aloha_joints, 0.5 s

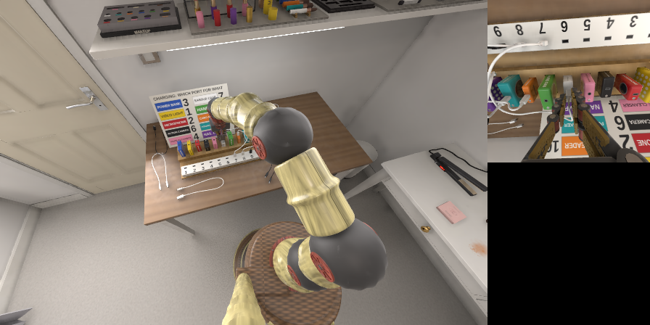R joints -30 7 52 66 -7 38 20, 638 322 113, 29 7 -96, -26 97 0, 11. Torso joints 131. Base. Camera 45 195 826, 51 0 -86, 1 -100 0
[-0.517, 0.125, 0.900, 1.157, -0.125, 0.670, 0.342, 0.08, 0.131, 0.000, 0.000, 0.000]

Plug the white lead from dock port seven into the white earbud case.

[-0.518, 0.131, 0.902, 1.156, -0.127, 0.664, 0.343, 0.21, 0.131, 0.000, 0.000, 0.000]
